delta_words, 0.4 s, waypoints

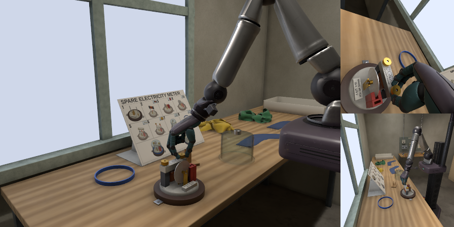R 34 324 823, 0 100 -1, -100 0 -1, 16, tips 11 31 123, 24 60 125, 6 62 125, -10 40 60, -21 40 54. Base. Camera 439, 0 21 98, 100 2 0

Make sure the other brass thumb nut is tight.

R up 1 away 1 tipaway 1 cw 24 close 15t509523492i498490496m499487495r500501497l500501497 B500500500
